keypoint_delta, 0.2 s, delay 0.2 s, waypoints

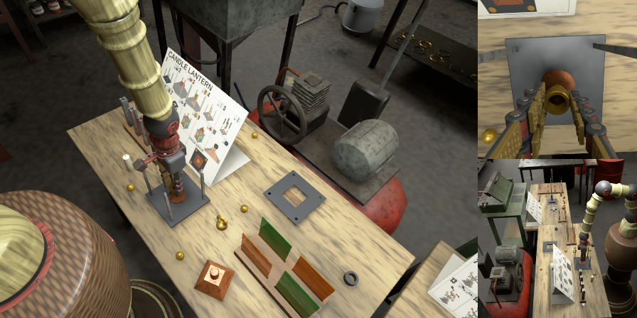R -151 773 488, 0 100 -1, 66 0 -75, 29. Camera 863, 5 79 61, 100 -6 0

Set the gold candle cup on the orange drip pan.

R501502500504499494496499504
